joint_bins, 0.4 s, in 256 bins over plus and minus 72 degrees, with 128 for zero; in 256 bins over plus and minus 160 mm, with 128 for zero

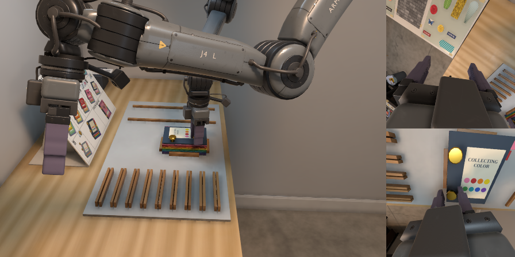R joints -18 30 -42 103 -24 -69 83, 177 -150 890, 0 -1 -100, -20 -98 1, 35. L joints 33 9 -11 80 -28 -99 24, 635 266 1180, 25 28 -93, -12 -94 -31, 94. Torso joints 787. Base. Camera 657 779 1496, -39 -78 -48, -90 43 4

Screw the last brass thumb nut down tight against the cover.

151 139 102 126 107 135 80 94 128 128 128 128 128 128 128 255 128 128 128 128
